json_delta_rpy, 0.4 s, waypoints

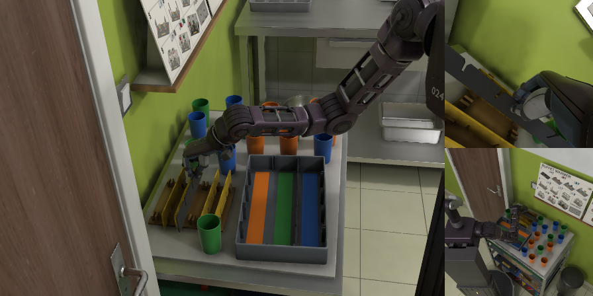R 536 -373 120, 10 -7 -99, 79 -60 12, 0, tips 12 34 104, 21 44 105, 5 44 104, -8 32 50, -17 34 45. Base. Camera 853 617 934, -30 -76 -58, -91 42 -7

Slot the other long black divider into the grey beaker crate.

{"arm": {"position": {"x": -25.2, "y": 18.3, "z": 50.5}, "rotation": {"roll": 0.4, "pitch": -0.4, "yaw": 0.9}, "thumb": {"thumb_x": 5.1, "thumb_y": 32.6, "thumb_z": -20.4}, "index": {"index_x": -5.1, "index_y": -15.9, "index_z": -8.3}, "middle": {"middle_x": -1.4, "middle_y": -16.2, "middle_z": -10.1}, "ring": {"ring_x": -0.2, "ring_y": -0.2, "ring_z": -0.2}, "little": {"little_x": 0.6, "little_y": 0.2, "little_z": 0.0}}, "base": {"forward": -0.1, "left": 0.0, "turn_left": 0.0}}
